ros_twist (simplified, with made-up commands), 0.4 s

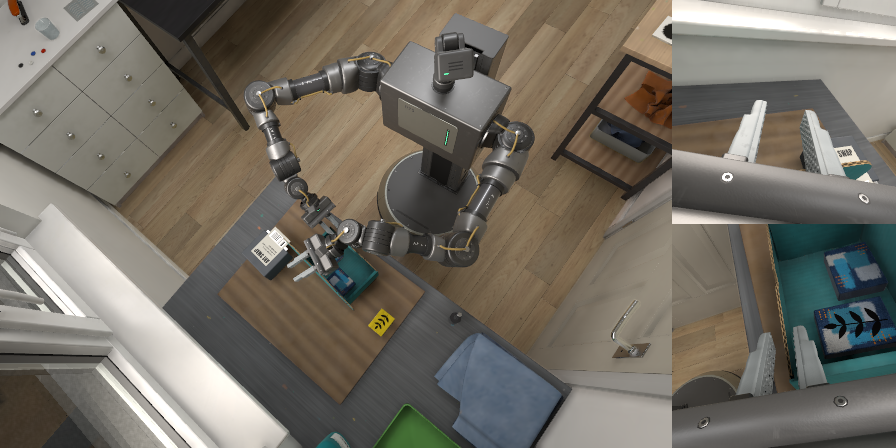R 561 -81 86, 15 80 -59, 98 -18 0, 19. L 758 -54 283, 84 -45 -31, -47 -88 0, 34. Base. Camera 792 333 1478, -17 -29 -94, -58 80 -14

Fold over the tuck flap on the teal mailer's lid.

right_twist: {linear: {x: 0.001, y: 0.002, z: -0.006}, angular: {x: 0.00, y: 0.00, z: 0.00}}
right_gripper: {position: 0.010}
left_twist: {linear: {x: -0.060, y: 0.009, z: -0.019}, angular: {x: -0.07, y: -0.13, z: 0.01}}
left_gripper: {position: 0.034}
cmd_vel: {linear: {x: 0.000, y: 0.000}, angular: {z: 0.000}}
